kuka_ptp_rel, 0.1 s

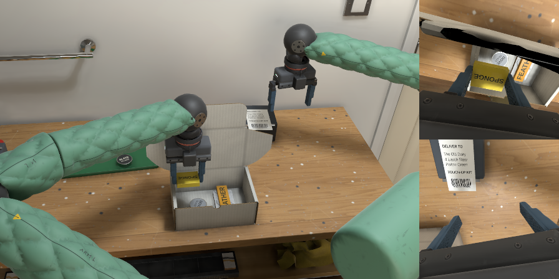R joints 111 39 -93 98 -73 98 -121, 776 -151 185, 0 0 -100, 0 -100 0, 110. L joints 131 51 -117 124 114 -83 57, 607 209 122, 0 1 -100, -15 -99 -1, 59. Torso joints 459. Base. Camera -259 436 952, 75 -25 -62, -29 -96 3

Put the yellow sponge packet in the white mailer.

R: PTP_REL {A1 0.07, A2 0.00, A3 0.04, A4 -0.01, A5 0.05, A6 0.06, A7 0.00}
L: PTP_REL {A1 -0.17, A2 -1.07, A3 0.11, A4 -0.09, A5 0.17, A6 0.58, A7 0.76}
L: GRIP(55.1)
SET_torso({t1 -1.0})
